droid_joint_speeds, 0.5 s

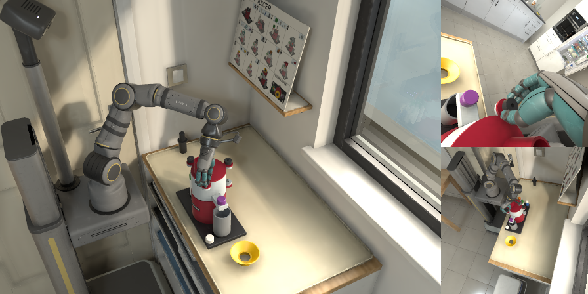R joints 147 -32 99 91 -5 87 96, 338 -252 237, 0 -1 -100, -79 -61 0, 19, tips 12 24 104, 19 54 105, 3 55 105. Torso joints 495. Base. Camera -64 -1180 1177, 34 70 -62, 90 -44 0

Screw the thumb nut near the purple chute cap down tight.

[0.07, -0.06, 0.01, -0.06, 0.06, 0.08, 0.05, 0.95, 0.002, -0.002, 0.001, 0.000, 0.000, 0.000, 0.000, 0.000, 0.000, 0.000, 0.000, 0.000, 0.000]
